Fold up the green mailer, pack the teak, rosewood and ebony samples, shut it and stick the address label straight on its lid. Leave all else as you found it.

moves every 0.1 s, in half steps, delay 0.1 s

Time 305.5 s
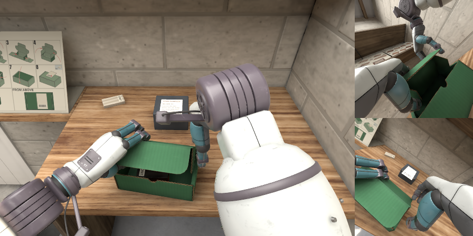C540 R510602346500600496500504600056t521520653i530596655m506596655e547604230 L469609352538557573448578465052t520479653i530403655m506410654e349613229

R501480490488514500500t500495500i500504500m500505500
R500482488488514500500t500499500i500501500m500501500
R500480488488512500500t500496500i500504500m500504500
R499480491488512500500t500499500i500501500m500501500
R490482492488512500500t500496500i500504500m500504500
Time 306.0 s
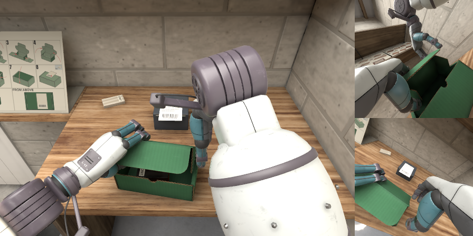C540 R510597342498599487512514598065t521515653i530601655m506601655e545603236 L469609352538557573448578465052t520479653i530403655m506410654e349613229

R473486496491510501500t500499500i500501500m500501500
R441490504496506500500t500496500i500504500m500503500
R413496513t500499500i500501500m500501500
R416502513
R440504510502500499500t501503500i500498500m500498500
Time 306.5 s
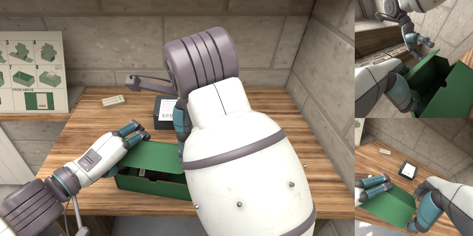C540 R497594343496598482518518597071t521512653i530604655m506604655e535603245 L469609352538557573448578465052t520479653i529403655m506410654e349613229

R467508504m500499500
R479508501504500500500t501508500i499495500m500497500
R487508499504500500500t500503500i500497500m500497500
R489510498504500500500t500504500i500495500m500495500
R492510498507500500500t499503500i500496500m500495500
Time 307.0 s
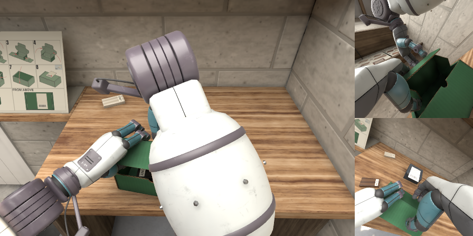C540 R489596344497599484518516597062t522518653i530599655m506600655e532605245 L469609352538557573448578465052t520479653i529403655m506410654e349613229

R495510496509500499500t500505500m500498500 L497500499
R500506496506500498500t500512499i500492499m500496499 L493494500
Rt500501500i500499500m500499500 L484490501498500501500
Rt500497500m500499500 L472488504494500502500
L463490505489500502500t501499500
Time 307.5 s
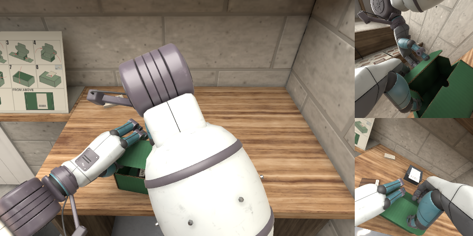C540 R488598343498599489518511598050t522524653i530594654m506596654e533606242 L467608352537558572448578464052t520479653i529404655m506410654e345611231

Rt500496500i500502500 L456492505485500502500
R500502500t500499500 L451490505481500503500
L448488507476500503500m500501500
Ri500499500 L449488509473500506500i500502500m500497500
Ri500499500 L467492507482500505500
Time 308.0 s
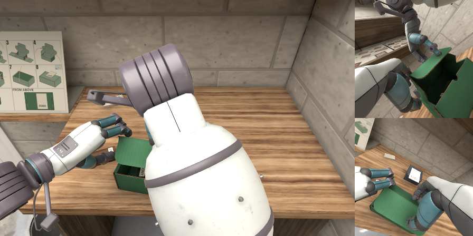C540 R488598343498599489518511598055t521520653i530596655m506596654e533606242 L455606353536570561446569452051t521479653i530404655m506410654e326599244

Lm500497500
hold
Rt500501500 L502498499
Rm500499500
hold
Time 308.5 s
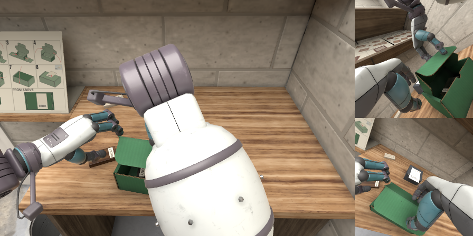C540 R488598343498599489518511598055t521520653i530595655m506596655e533606242 L452605353535574557445566448052t521479653i529406655m506406654e323596246

R499506498508500497500t500502500i500499500
R500514493521504496500t500505500i500497500m500498500
R500518488532504494500t500506500i500496500
R499520487533502493500t501506500i500496500m500498500
R500520488535500492500i500496499m500497499
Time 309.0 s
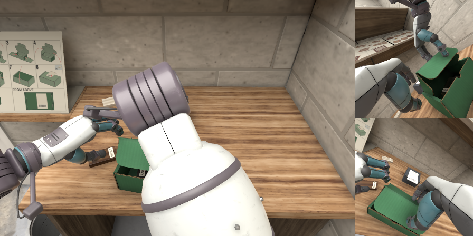C540 R488600343501600501520498598051t521523653i530593655m506595655e534608234 L452605353535574557445566448052t521479653i529406655m506406654e323596246

R500522493536500494500t500504499i500496499
R500524496536500494500t500504500i500496500m500497500e519512419
R501522497536500494500e517508423
R501518497529500493500t500503500i500498500e511506439
Rt500504500i500497500m500498500
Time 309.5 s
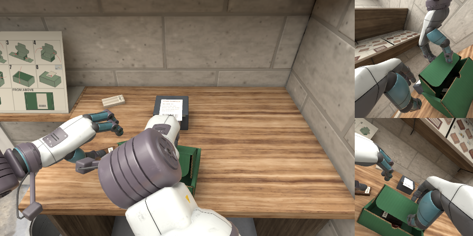C540 R489605343507594534519465592042t522528653i530589654m506591654e539612211 L452605353535574557445566448052t521479653i529406655m506406654e323596246

Rm500497500
Ri500496500
Rt500504499i500496499m500497499
Rt500505499i500496499m500498500
hold
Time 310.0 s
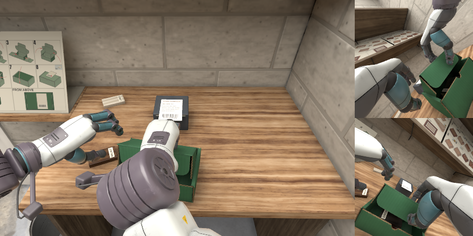C540 R489605343508592538519461590038t521529653i530587654m506588654e539612210 L452605353535574557445566448052t521479653i529406655m506406654e323596246

R499512498506500498500t500502500i500498500m500499500
R496524490517500496500t500499500i500500501m500500499
R496534483i500501500m500501500
R496536483498500501500
R497526492489500502500
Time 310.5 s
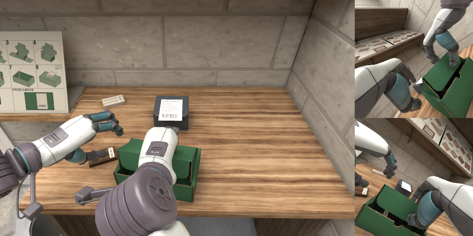C540 R488609341509589544518455587042t521527653i530589655m506589654e539613202 L452605353535574557445566448052t521479653i529406655m506406654e323596246

R499516498
hold
Rt501504500
hold
R499502503492500503500t501502500i500502501m500501500
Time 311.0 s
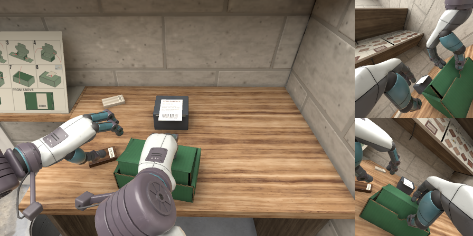C540 R488611339509591541518458589043t521526653i530588654m506590654e539613203 L452605353535574557445566448052t521479653i529406655m506406654e323596246

R497502502483500504500
R495500503479500504500t500500499i500504500m500502500
R494500502477500505500t500499500m500502500
R495504496475500506500t500498500e496494543
R495512489471500507500t500495500i500503500m501503500
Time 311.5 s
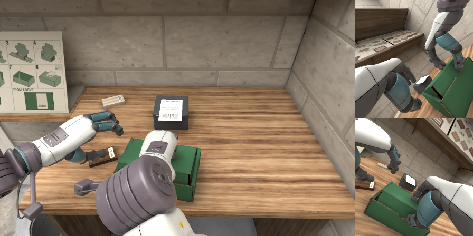C540 R487611339506596527520472594047t522526653i530592655m505594654e537613211 L452605353535574557445566448052t521479653i529406655m506406654e323596246

R496516486473498506500m501502500
R495520489477500505500
R497520492486500504500
R500520496492500503500t500499500
R502516499m500498500
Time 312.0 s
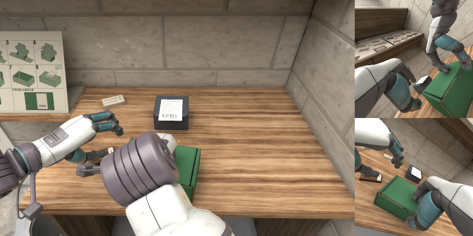C540 R485616336502600509520490597055t521522653i530596655m506598654e536613215 L452605353535574557445566448052t521479653i529406655m506406654e323596246

hold
hold
Ri499498500m499498500
hold
Rm499497500
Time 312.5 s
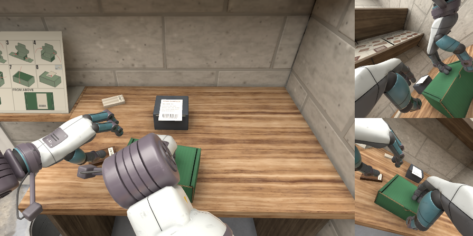C540 R485616336502599510520490597055t521521653i530596655m506597654e536613215 L452605353535574557445566448052t521479653i529406655m506406654e323596246

hold
R503498501i500498500
R503474501
R504456517503498498500t500502500i500497500m500498500
R504452543515494498500m501500500
R505466563524490497500t501509499i500495499m501498500
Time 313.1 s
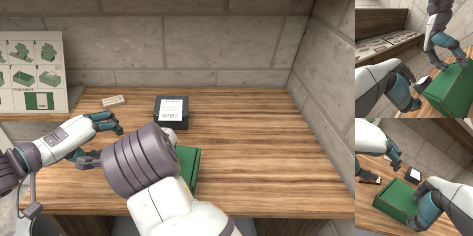C540 R486609340502599514518486597051t521522653i529593655m505594654e536612220 L452605353535574557445566448052t521479653i529406655m506406654e323596246

R508474576528488496500t500502500i500497500m500497500
R510478579531486497500t500503500i500496500m500496500e527486513
R509478582534486497500t499501501m500496501e526486512
R509484582534488497500t499503500i500496500m500496500e517490508
R509494585535490499500t500504500m500495500e507496507
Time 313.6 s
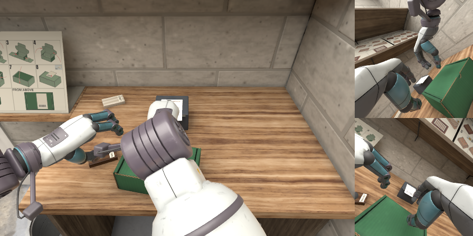C540 R488603361503592539506461592040t521528653i529587654m506589655e541609225 L452605353535574557445566448052t521479653i529406655m506406654e323596246

R507510588537492498500t500504500i501496500m500495500e492502503
R507530593537496498500t500504500m500496500e469512500
R505542582532500498500t500505499i500497499m500499499e456516502
R501556561522500500500t501511498i500493499m500497499e457518499
R499548536t500499500i500501500m500501500
